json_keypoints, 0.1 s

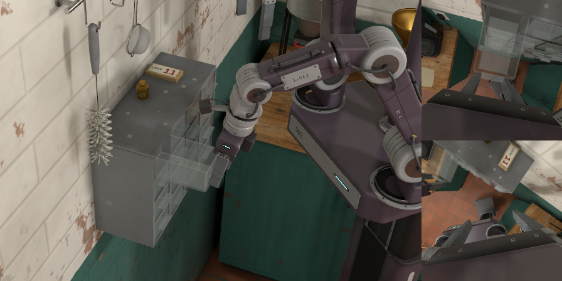R 278 -205 1581, 0 0 -100, 0 -100 0, 110. L 457 32 1360, 15 -15 -98, -71 -71 0, 55. Camera 1004 1072 2415, -34 -69 -63, -91 41 5
{"right": {"points": [278.3, -204.9, 1701.3, 278.2, -139.8, 1581.4, 278.2, -269.8, 1581.3]}, "left": {"points": [438.8, 49.5, 1477.4, 430.2, 5.0, 1360.0, 483.6, 58.4, 1360.2]}}

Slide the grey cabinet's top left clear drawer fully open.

{"right": {"points": [277.8, -204.4, 1701.4, 277.8, -139.3, 1581.4, 277.8, -269.3, 1581.4]}, "left": {"points": [438.4, 50.6, 1478.3, 424.3, 1.9, 1360.7, 487.7, 65.2, 1361.0]}}
